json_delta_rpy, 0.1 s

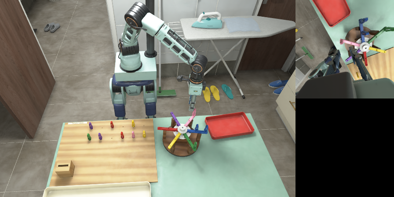R 388 337 214, 1 0 -100, 99 -16 1, 38. Base. Camera 1163 82 1131, -67 1 -74, 4 100 -2

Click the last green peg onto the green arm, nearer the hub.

{"arm": {"position": {"x": 3.7, "y": -27.4, "z": -3.7}, "rotation": {"roll": 0.1, "pitch": -0.1, "yaw": 0.7}}}
